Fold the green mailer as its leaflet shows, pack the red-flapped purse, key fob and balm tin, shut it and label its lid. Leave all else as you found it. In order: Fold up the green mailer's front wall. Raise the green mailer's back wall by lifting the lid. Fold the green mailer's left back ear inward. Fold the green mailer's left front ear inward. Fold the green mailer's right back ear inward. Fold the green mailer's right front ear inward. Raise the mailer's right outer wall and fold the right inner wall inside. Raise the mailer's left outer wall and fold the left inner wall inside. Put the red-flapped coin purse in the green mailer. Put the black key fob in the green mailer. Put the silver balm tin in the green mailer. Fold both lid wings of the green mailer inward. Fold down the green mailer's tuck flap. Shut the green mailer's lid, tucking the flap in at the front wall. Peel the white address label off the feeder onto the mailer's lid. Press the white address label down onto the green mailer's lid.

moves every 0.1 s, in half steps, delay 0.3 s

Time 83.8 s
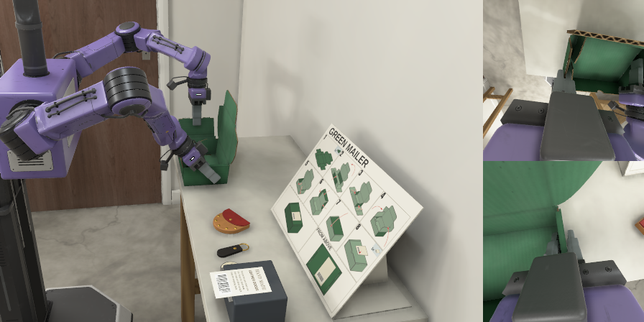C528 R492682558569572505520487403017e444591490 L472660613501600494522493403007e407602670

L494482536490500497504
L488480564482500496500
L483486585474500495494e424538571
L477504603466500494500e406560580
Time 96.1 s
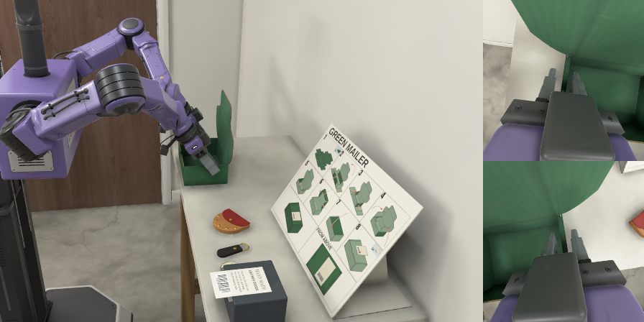C528 R490672558553584506520494402030e440586483 L480672609552584516519506402031e408596666

R482470447501526538500e490502467 L475456514495534521500
R487478437500532534517e490502467 L477464517499540513500
R493486430499536530500e490502467 L478470521502544510500
R500492427499540526508 L480472520502544510503
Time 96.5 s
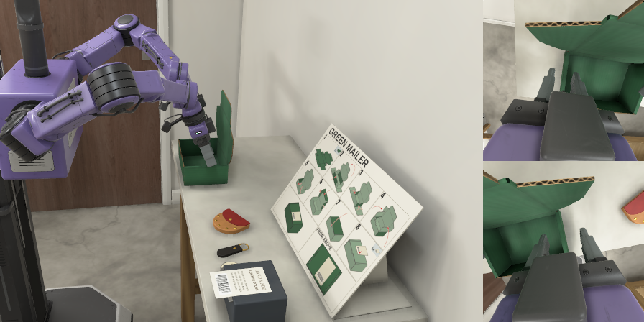C528 R486663555530595504514500401067e437585478 L476663609534594505511501401034e403595669

R507498423499542520500 L477472519502546510500
R515504420499544513500 L479472519501544508500
R523510419498546507500e486504469 L480472520503544507500e479518523
R532514420498546501500e489508470 L484470521502544506503
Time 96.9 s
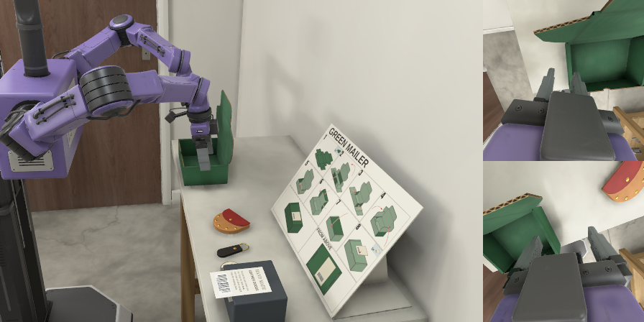C528 R485661542513599500491501400092e435585472 L472657612528596497485501401037e398597675

R537518422499546496500e489508472 L491470521500546506500
R539518423497546493500e490504478 L501470519498546505500
R539516423495546493500e491502482 L511468517497546503500
R539514423495546493500e493502488 L520468518496544500500
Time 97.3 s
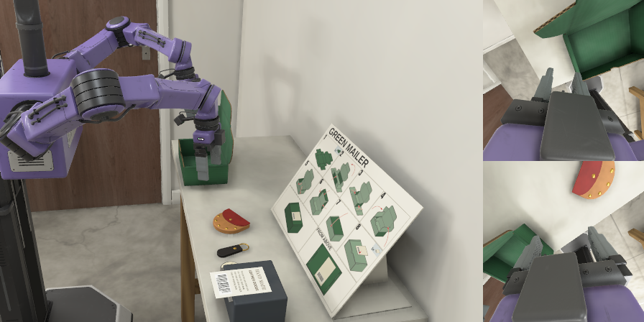C528 R490662528509600497465500406092e433586467 L469652616522597491458501409040e395600678

R538512426495546493500e496502491 L528466517493544498500
R537512428495544493500e498502494 L536466516490544497500
R529508442496536495500e499502496 L542466514490544497500
R522506457497526497500e500502500 L545466513490544497500
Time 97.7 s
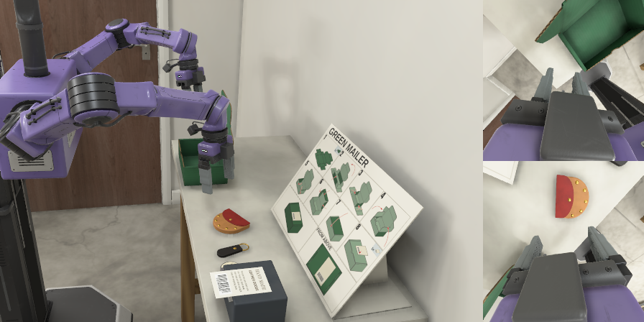C528 R497665515511599492440500420092e432587464 L471646619517597483435498424040e395602679

R512502476e500502500 L545464513490544497500
R507500489497506499500 L546464515490544495500
R501500497 L544466515490544495500
L541468512490540495500
